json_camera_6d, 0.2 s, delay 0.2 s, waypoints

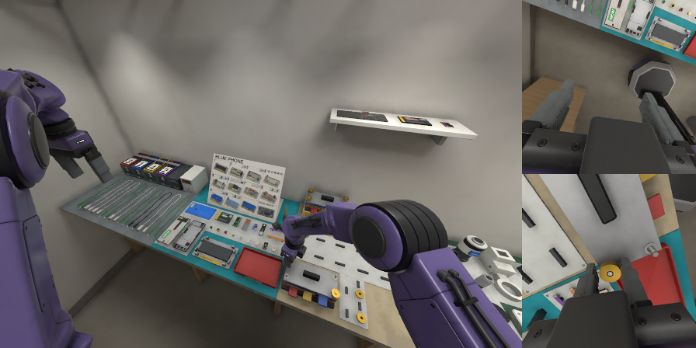R 118 341 697, 0 80 60, -60 48 -64, 34. L -479 2 490, 0 80 60, 98 13 -17, 94. Base. Camera 765, 0 -80 -60
{"right": {"position": [0.118, 0.341, 0.697], "rotation": [0.803, 0.358, -0.477, -0.597, 0.484, -0.640], "gripper": 0.034}, "left": {"position": [-0.479, 0.002, 0.490], "rotation": [0.209, -0.590, 0.780, 0.978, 0.126, -0.167], "gripper": 0.094}, "base": [0.000, 0.000, 0.000]}

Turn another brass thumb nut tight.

{"right": {"position": [0.117, 0.342, 0.696], "rotation": [0.974, -0.139, 0.180, 0.227, 0.587, -0.777], "gripper": 0.034}, "left": {"position": [-0.479, 0.002, 0.489], "rotation": [0.209, -0.590, 0.780, 0.978, 0.126, -0.166], "gripper": 0.094}, "base": [0.000, 0.000, 0.000]}
